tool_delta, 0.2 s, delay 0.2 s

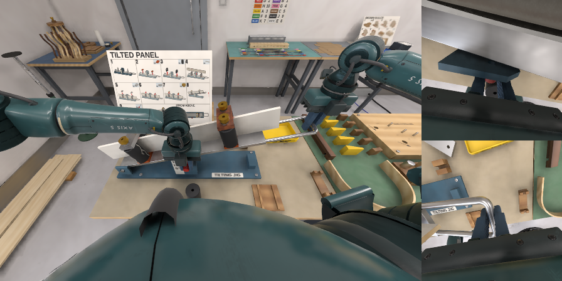R 321 315 338, 0 100 0, 100 0 1, 12. L -86 437 259, -1 100 1, 100 1 0, 21. Base. Head -15 49. Camera 549, 0 75 66, 100 0 0

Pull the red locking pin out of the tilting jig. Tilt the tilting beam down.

R500500494500501502488 L443500500500500500489 B500500500
